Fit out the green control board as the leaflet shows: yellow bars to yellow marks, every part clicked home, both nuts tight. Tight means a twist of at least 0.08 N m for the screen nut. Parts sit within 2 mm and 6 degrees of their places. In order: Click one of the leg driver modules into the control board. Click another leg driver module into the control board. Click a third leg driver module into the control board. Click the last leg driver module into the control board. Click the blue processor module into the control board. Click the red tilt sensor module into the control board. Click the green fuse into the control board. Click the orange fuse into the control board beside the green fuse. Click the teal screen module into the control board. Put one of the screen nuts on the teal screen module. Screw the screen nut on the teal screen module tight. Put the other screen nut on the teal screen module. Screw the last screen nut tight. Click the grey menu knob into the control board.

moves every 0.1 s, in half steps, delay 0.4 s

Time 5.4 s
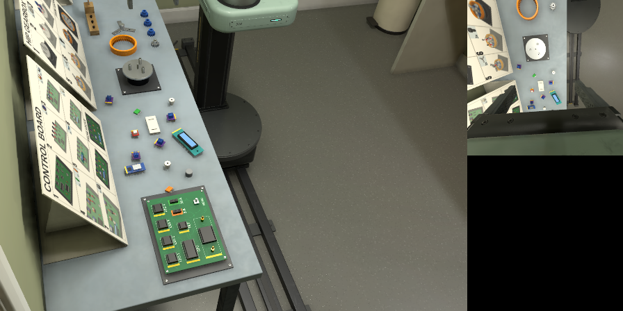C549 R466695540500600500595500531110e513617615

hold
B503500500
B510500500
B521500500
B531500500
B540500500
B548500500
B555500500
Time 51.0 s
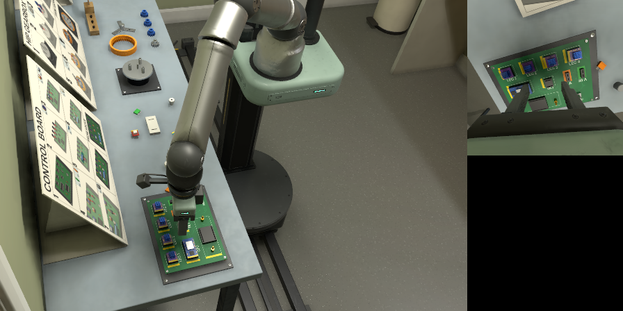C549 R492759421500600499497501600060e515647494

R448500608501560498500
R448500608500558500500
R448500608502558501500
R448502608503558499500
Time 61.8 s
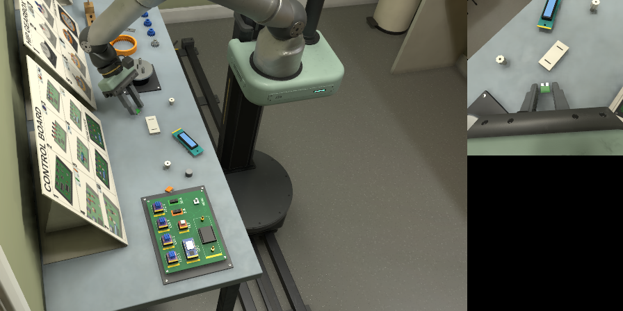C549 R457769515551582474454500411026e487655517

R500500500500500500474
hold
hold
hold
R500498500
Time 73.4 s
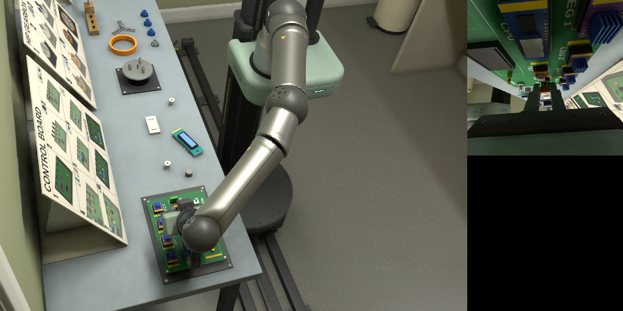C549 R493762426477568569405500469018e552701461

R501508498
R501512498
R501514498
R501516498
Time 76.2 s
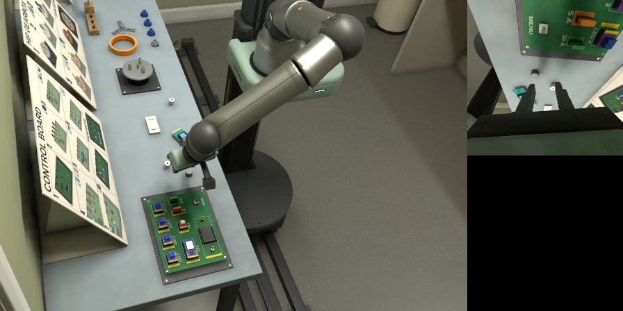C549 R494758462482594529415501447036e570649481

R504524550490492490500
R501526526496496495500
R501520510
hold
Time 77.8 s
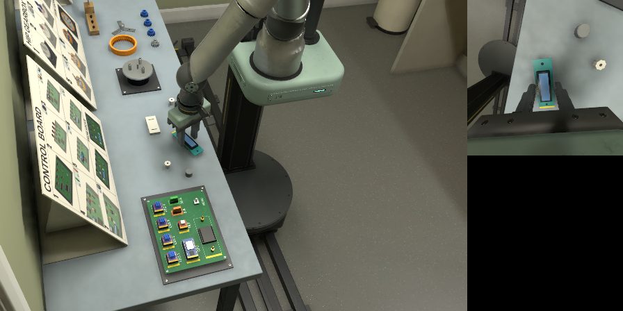C549 R495768488500600500425500433036e542633497

hold
R500500500500500500464
hold
hold
hold
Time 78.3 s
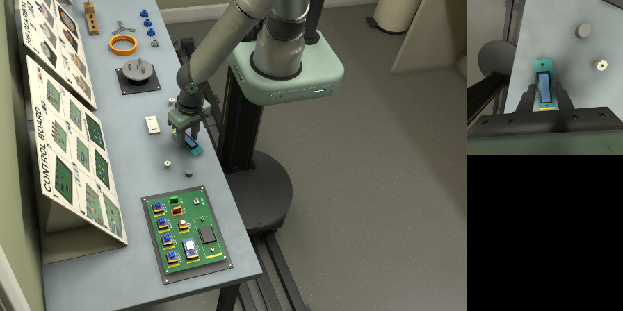C549 R495768488500600500425500433036e542633497

R500494500500498500500
R500480500
R501462489500488500500
R507444472500466500500
R509442455500446500500
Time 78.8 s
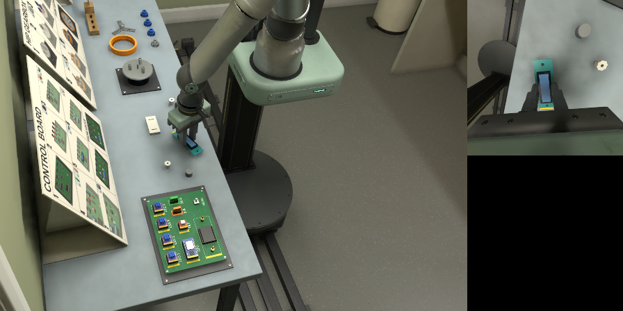C549 R495768488500600500426500433023e542633497

R512458442500432500500
R514476434501426498500
R517486429501424498500
R516492426500422500500
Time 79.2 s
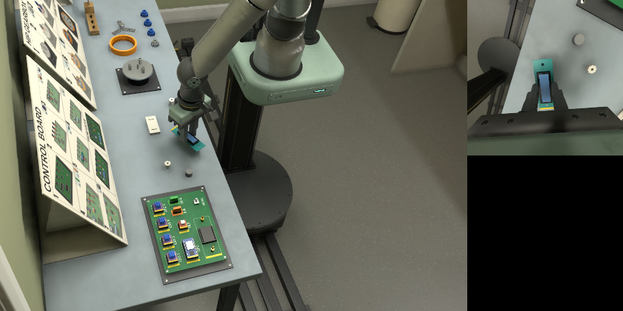C549 R496759484500600500439500421023e548627503

R516498426498422499500
R516500426498424499500
R514500427500424500500
R516500426499422502500
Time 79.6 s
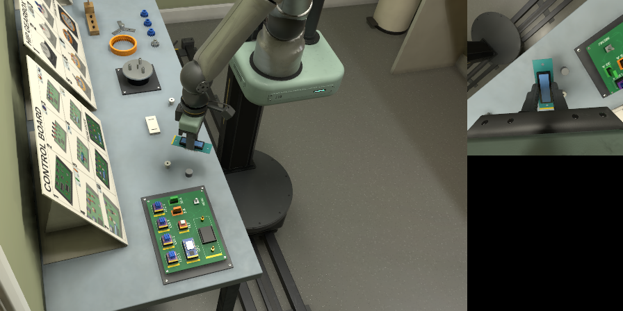C549 R499753469500600501492501400023e549628502

R516500426498424499500
R516498426498424499500
R515500428500424500500
R516500426500422500500
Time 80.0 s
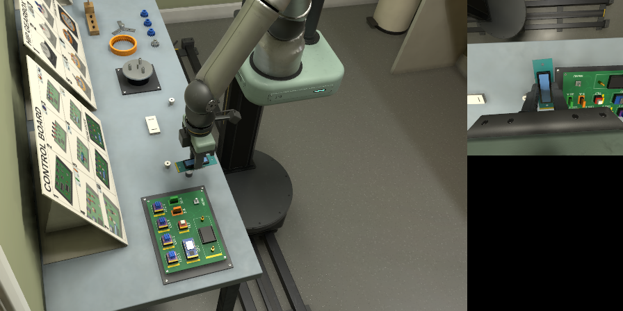C549 R503753451500600501557501418023e547631498

R516502426498422499500
R515504428498424499500
R516508426498426499500
R516516431500436500500
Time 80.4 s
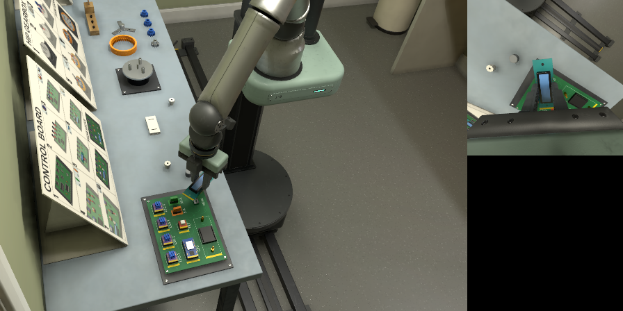C549 R506753436500600501590500457023e544636492

R514526439499454502500
R511530456497472501500
R506528478498488499500
R500520491
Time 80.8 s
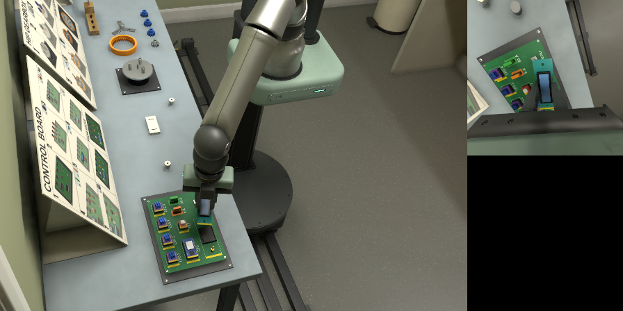C549 R510755418500600501598499519023e539644486

hold
hold
hold
hold
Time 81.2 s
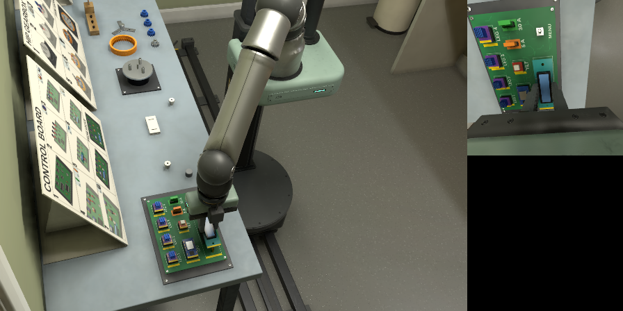C549 R511761412501600500595499531023e538651481

R502504501
R502508501
R500512500
R500512500
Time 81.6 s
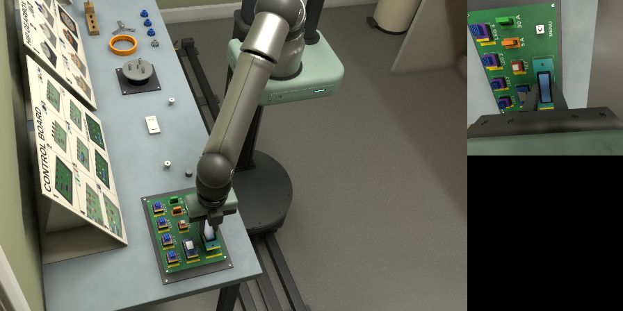C549 R511761412500600500595500531023e538651481

R500512500
R500514500
R500518500
R500518500
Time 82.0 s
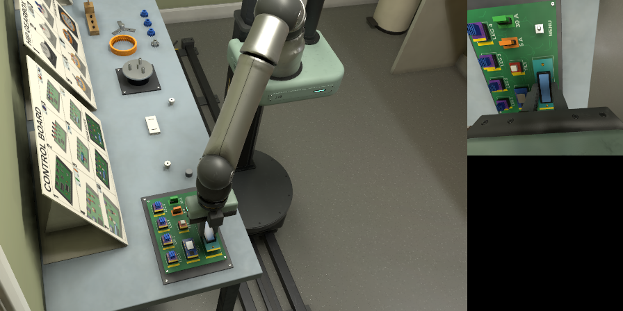C549 R512763412501600500595500531023e538652480

R499508502
R499500502
R499498502
hold
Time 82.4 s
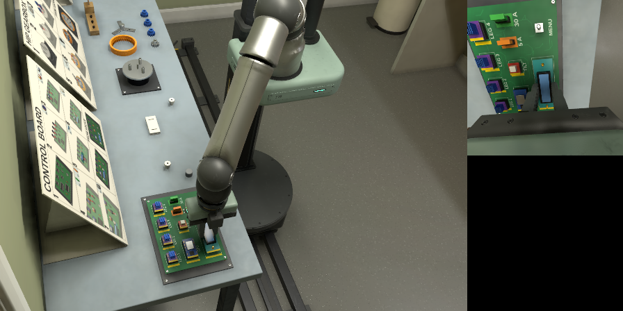C549 R512765412500600500595500531023e538652480

hold
R499498502500500500515
R499498502500500500509
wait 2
R499494502
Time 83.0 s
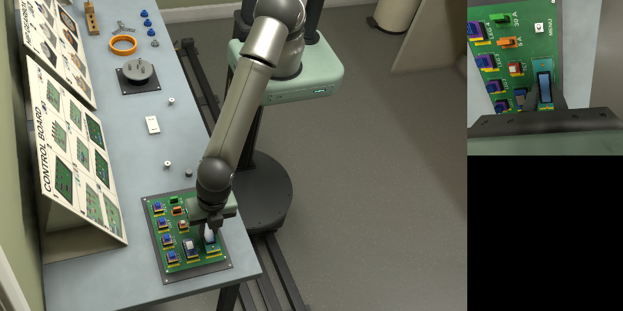C549 R512765412501600500595500531025e538652480

R497482505500498500500
R487478527500486500500
R469480558500468500500
R454486582500448500500
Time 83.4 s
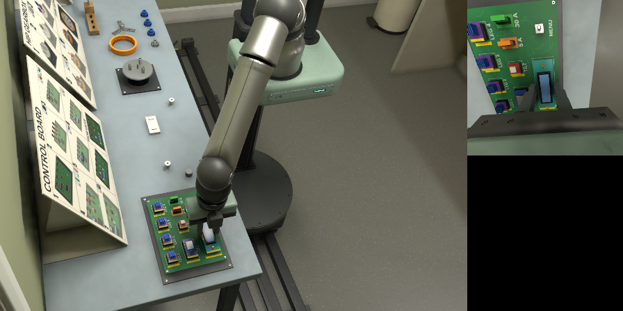C549 R511764412501600500595500531032e538652480

R448494597500432500500
R446500603500424500500e457460560
R445500605502420501500
R445500605502420501500
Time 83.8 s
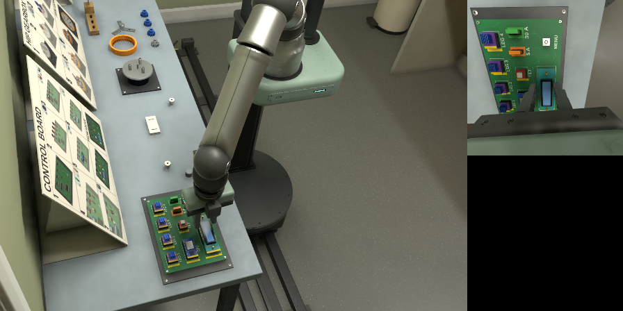C549 R505760424500600500585500553032e533644488

R444502604500422500500
R450506593500432500500
R459510576500450500500
R472516553501470498500
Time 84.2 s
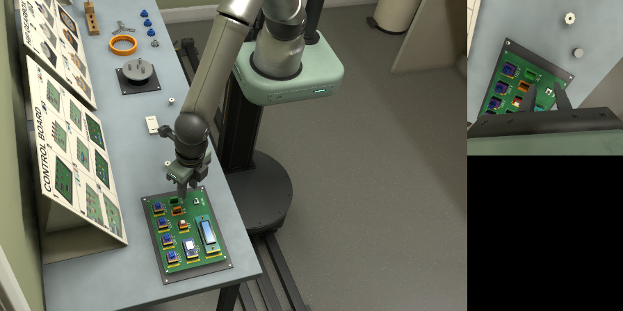C549 R495760444500600500547500588032e523636502

R485520531
R493518512502498501500
hold
R500502500500500500500
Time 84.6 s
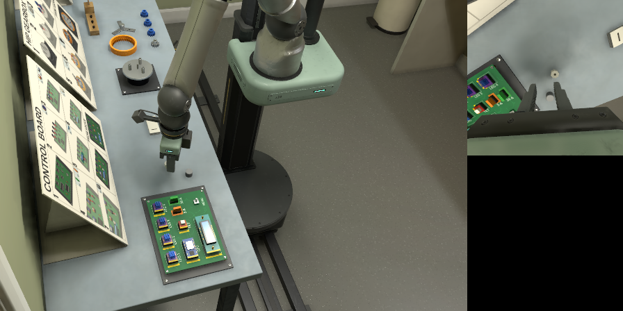C549 R485761463500600499503501600032e514633513

hold
hold
R500508500
R500518500
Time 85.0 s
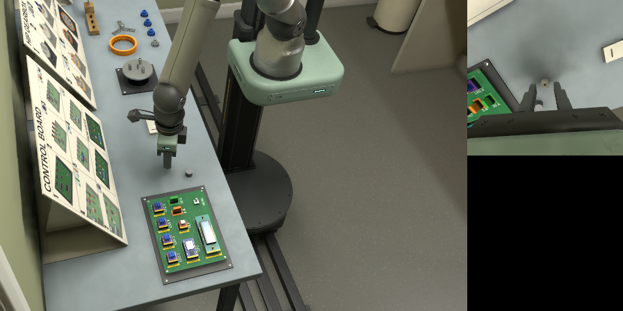C549 R483764466500600500500500600032e513634513

R498520499
R498516499
R500512500
R500506500
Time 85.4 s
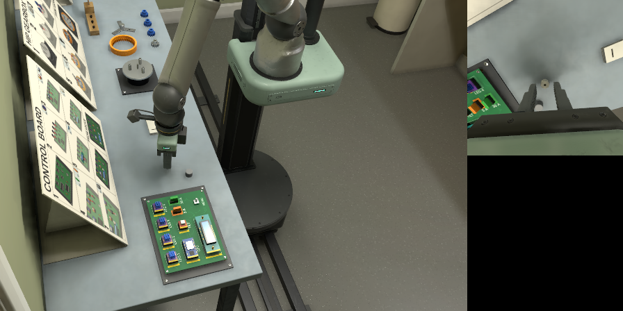C549 R483766466500600500500500600032e512635512

hold
hold
R500500500500498500468
hold
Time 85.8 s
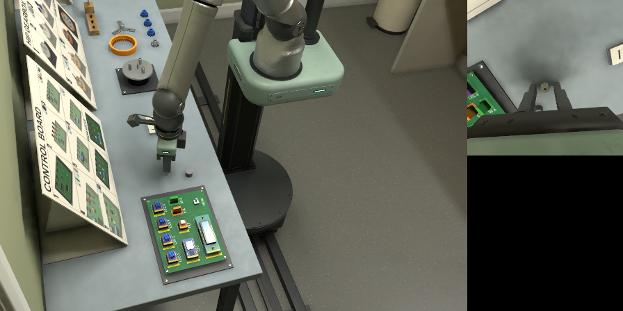C549 R483769466500600500500500600032e511637511

R500500500500500500500
hold
R500492500
R501478498
R509462484500488500500
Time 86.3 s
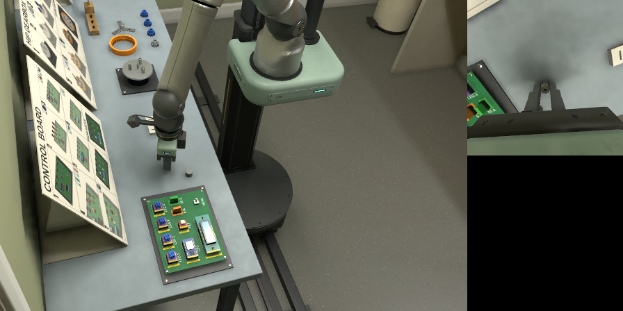C549 R483769466500600500500500600016e511637511

R522448457500468500500
R535450430500450500500
R547468409500436500500
R551486398500428500500
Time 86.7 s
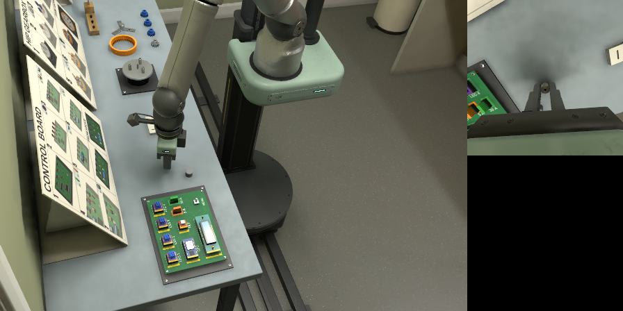C549 R483765465500600500499500600016e513635512

R553496394500424500500
R554500393500424500500
R554500393498424499500
R556500394498424499500
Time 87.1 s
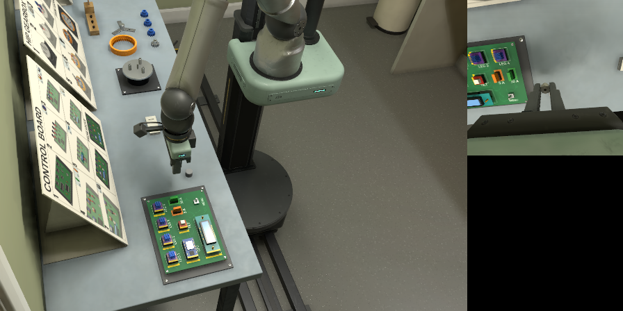C549 R492757448500600500458500591016e515636508

R555500395500426500500
R550504404500438500500e498564446
R540506421498458499500e498558455
R527510444498476499500e506544464
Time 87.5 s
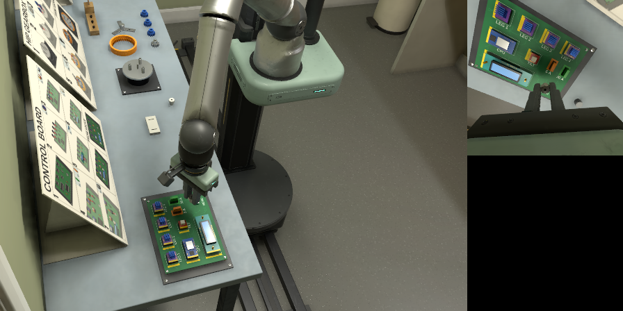C549 R505756421500600501411500545016e514647496

R517516466497490501500e507530476
R509514484e505516487
R503506495500500500500
hold
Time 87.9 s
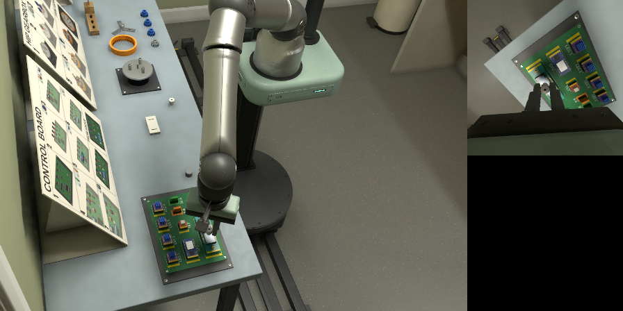C549 R513757405501600501401500513016e515660485

hold
hold
hold
R498504499
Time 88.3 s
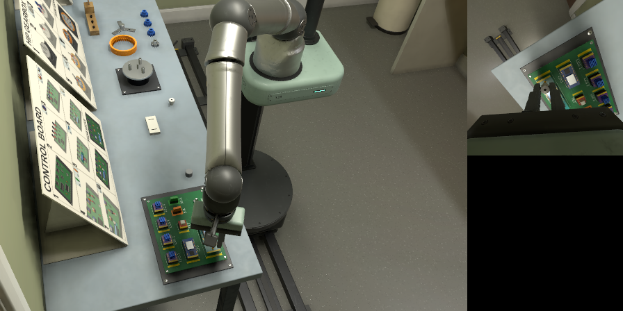C549 R515759402500600500401500510016e515662483

R498508499
R500510500
R500508500
R500508500
R500508500500508500500
R500504500500548500500
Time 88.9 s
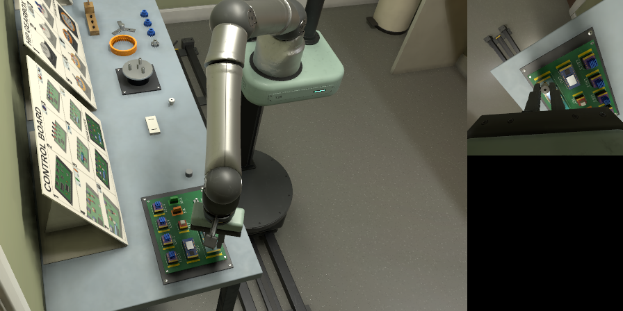C549 R515760401500600501401500510016e515663483

R500504500500590500500
R500504500500608500500
R500504500500612500500
R500504500500614500500
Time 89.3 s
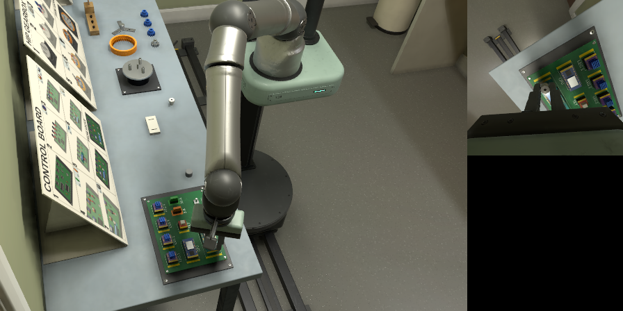C549 R515762401500600500402500518016e516663482

R500504500500612500500
R500504500502612501500
R500504500502614501500
R500504500500614500500
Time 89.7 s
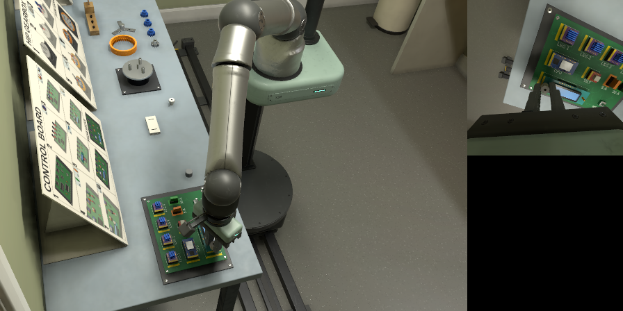C549 R515762401501600500446500584016e522660481

R500502500500612500500
R500502500502612501500
R500502500502614501500
R500502500500612500500
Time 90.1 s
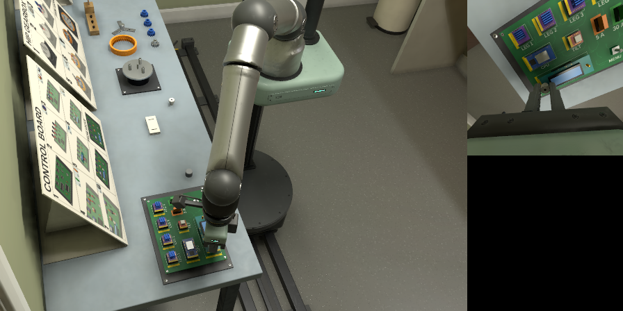C549 R515762401501600500528500596016e529658479

R500502500500612500500
R500502500500612500500
R500502500500612500500
R500502500500612500500
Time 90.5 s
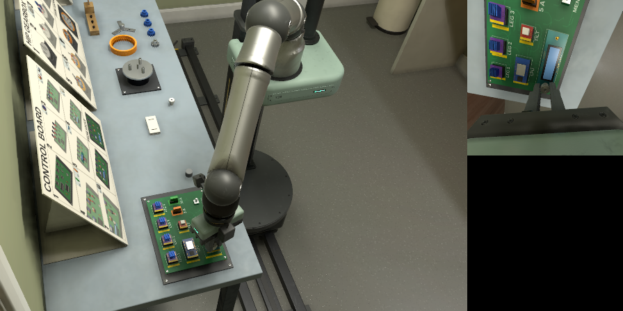C549 R515762401500600500595500531016e537658477

R500502500500610500500
R500502500500610500500
R500502500500612500500
R500502500500612500500
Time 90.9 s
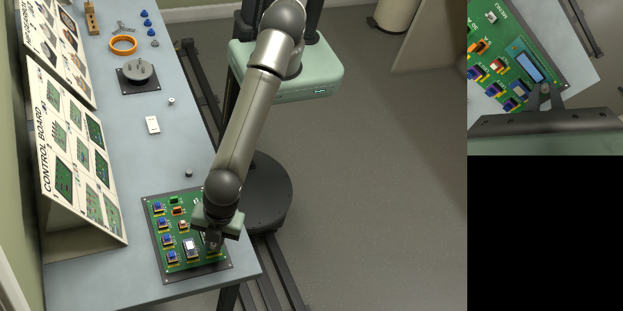C549 R515762401500600500590500457016e544658475

R499502502500612500500
R499502502500612500500
R499502502500612500500
R499502502500610500500
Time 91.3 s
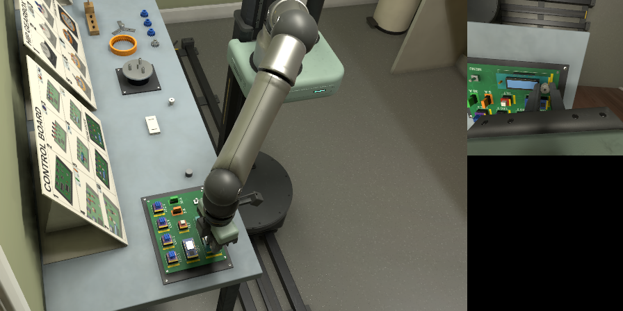C549 R515762401500600500516500401016e551660473

R499502502500610500500
R499502502500612500500
R499502502500612500500
R499502502502612501500
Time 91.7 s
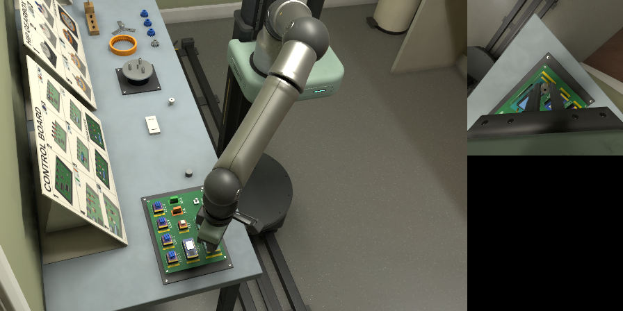C549 R515762401500600500436500423016e557663471

R499502502503604499500
R499502502500564500500
R499502502500522500500
hold
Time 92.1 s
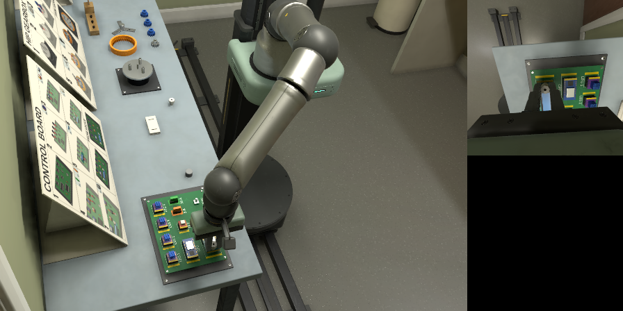C549 R515762401500600500401500488016e563666469

hold
R499502502500498500515
R499502502500498500509
R501500498500492500500
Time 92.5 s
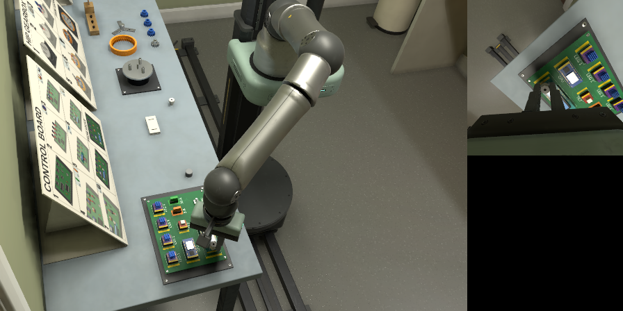C549 R515762401500600500404500527016e564668469

R501500498500450500500
R500500500500406500500
R498498499500388500500
R500498500500384500500
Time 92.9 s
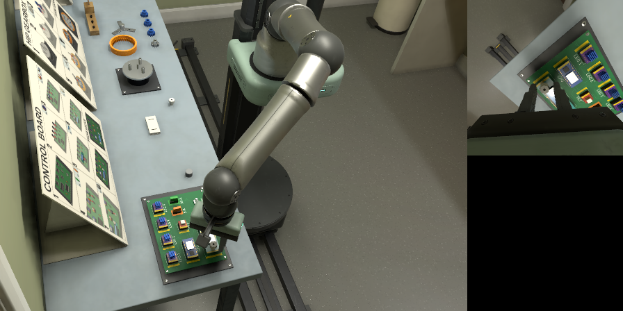C549 R515762402500600500403500525025e564668469

R500500500500382500500
R500500500500384500500
R500500500500384500500
R500500500500384500500
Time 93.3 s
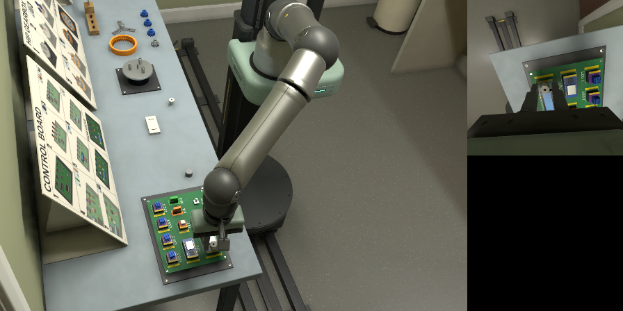C549 R515762402500600500409500458025e559664470

R500500500500384500500
R500500500501384498500
R500498500501384498500
R500500500500384500500
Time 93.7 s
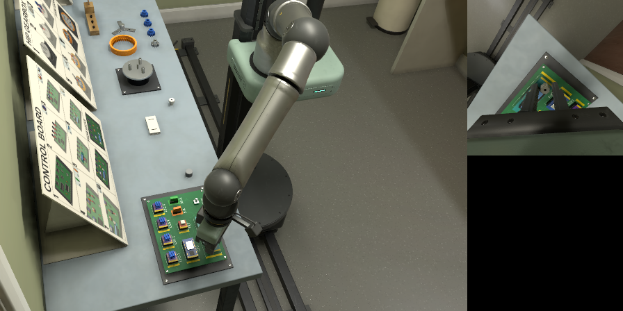C549 R515762402500600500488500401025e552661472

R500500500500384500500
R500500500500382500500
R500500500500384500500
R500500500500384500500
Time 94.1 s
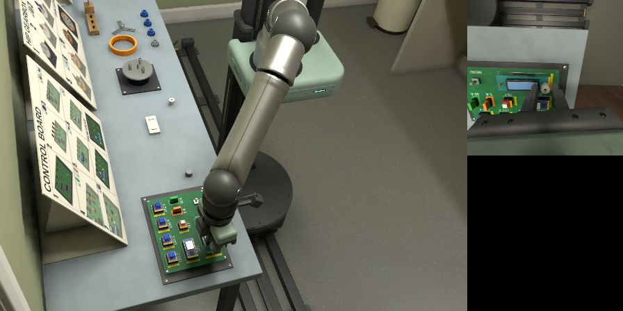C549 R515762401500600500561500421025e545659474

R500500500500384500500
R500500500500384500500
R500500500500384500500
R500500500501384498500
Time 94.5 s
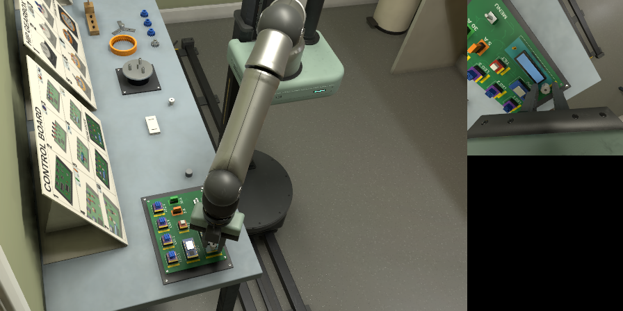C549 R515762402500600500600500499025e538658476

R500500500501384498500
R500500500500384500500
R500500500498382499500
R500502500498384499500
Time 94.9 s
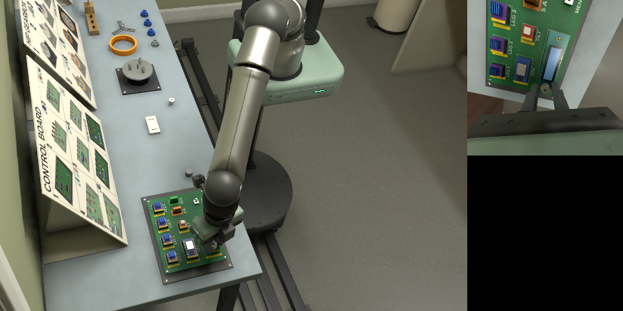C549 R515762402500600500563500578025e530658478

R499502502500384500500
R502500501500384500500
R501500498500384500500
R500500500500392500500
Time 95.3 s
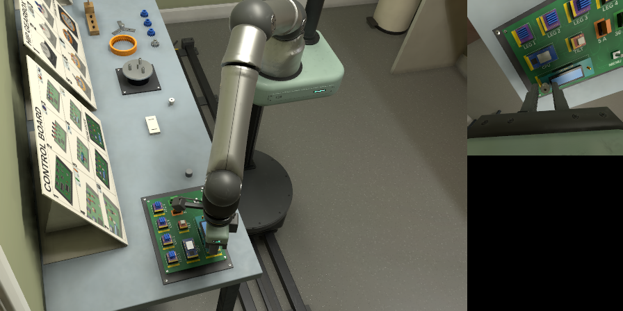C549 R515762401500600500468500595025e523660480

R500500500500434500500
R500500500498478499500
hold
hold
